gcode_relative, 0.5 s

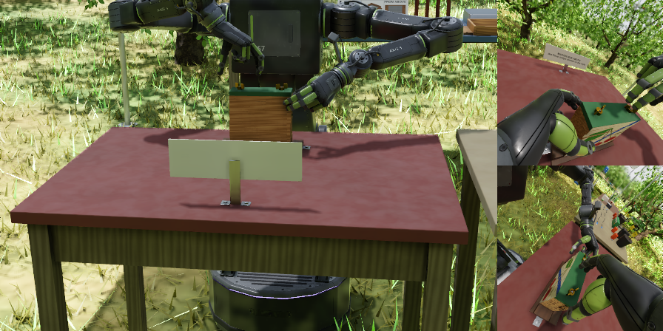R 404 -56 217, 0 0 -100, -4 100 0, 91, tips 15 -6 125, 24 100 125, 6 100 125, -10 40 66, -22 39 60. L 409 88 137, -2 -88 -48, -100 1 3, 74, tips 15 -2 124, 24 -92 125, 6 -92 126, -10 -41 62, -21 -40 58. Base. Camera 2342 302 616, -93 -16 -32, -17 99 -2

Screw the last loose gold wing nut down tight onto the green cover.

T1 G91 G1 X0.3 Y1.3 Z1.4 A0.0 B1.0 C-38.6 S91.5
T2 G91 G1 X-1.3 Y35.9 Z42.9 A20.0 B0.2 C0.7 S73.8
T2 M100 (middle) 0.0 0.9 -0.2
T2 M100 (ring) 0.0 0.1 3.1
T2 M100 (little) -0.5 0.6 1.0
